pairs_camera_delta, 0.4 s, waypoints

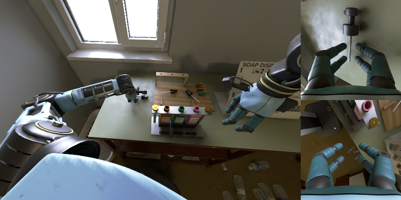R 270 61 330, 0 64 77, 58 -62 52, 36, tips 19 -26 131, 19 26 131, -19 26 131, -19 -26 131. L -104 -27 678, 5 20 98, -12 97 -20, 19, tips 19 18 131, 19 -17 131, -19 -17 131, -19 17 131. Base. Camera 533, 0 -64 -77

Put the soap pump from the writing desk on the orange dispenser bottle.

R: position x=+0 y=+0 z=+0 grip=+1 index index_x=+0 index_y=+0 index_z=+0 middle middle_x=+0 middle_y=-1 middle_z=-1 ring ring_x=+0 ring_y=+0 ring_z=+0 | L: position x=+2 y=-3 z=+10 rotation rx=-27.9 ry=+0.5 rz=+5.2 grip=-1 thumb thumb_x=+0 thumb_y=+0 thumb_z=+0 index index_x=+0 index_y=+0 index_z=+0 middle middle_x=+0 middle_y=+0 middle_z=+0 ring ring_x=+0 ring_y=+0 ring_z=+0 | base forward=+0 left=+0 turn_left=+0.0
